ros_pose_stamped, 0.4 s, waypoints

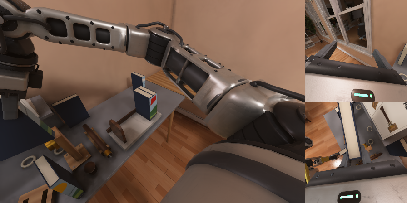R 473 86 1171, 13 52 -84, 99 -11 9, 28. L 174 622 1144, 55 83 -7, 74 -52 -43, 110. Base. Head -40 40. Camera 105 -55 1355, 58 -50 -64, -65 -76 0
right_pose: {position: {x: 0.4733, y: 0.0855, z: 1.1707}, orientation: {x: -0.707, y: -0.650, z: -0.234, w: 0.151}}
right_gripper: {position: 0.0279}
left_pose: {position: {x: 0.1744, y: 0.6219, z: 1.1436}, orientation: {x: -0.704, y: -0.196, z: -0.515, w: 0.448}}
left_gripper: {position: 0.1100}
base: {forward: 0.0000, left: 0.0000, turn_left: 0.000}
head: {pan: -0.705, tilt: 0.700}

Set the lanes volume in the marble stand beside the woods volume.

right_pose: {position: {x: 0.4541, y: -0.0625, z: 1.1615}, orientation: {x: -0.837, y: -0.469, z: -0.259, w: 0.112}}
right_gripper: {position: 0.0000}
left_pose: {position: {x: 0.1743, y: 0.6220, z: 1.1436}, orientation: {x: -0.704, y: -0.196, z: -0.515, w: 0.448}}
base: {forward: -0.0004, left: 0.0000, turn_left: 0.000}
